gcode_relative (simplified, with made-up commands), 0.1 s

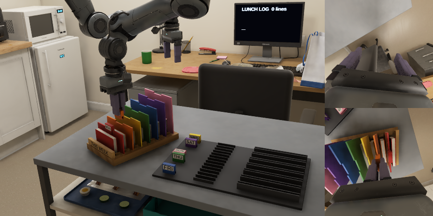R 180 -3 987, 0 0 -100, -96 -28 0, 11. L 555 350 1048, 0 0 -100, 0 100 0, 94. Base. Camera -128 -1056 1410, 38 85 -36, 91 -42 -4

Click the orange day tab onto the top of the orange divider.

T1 G91 G1 X-0.4 Y1.6 Z-3.3 A0.0 B0.0 C0.0 S0.0
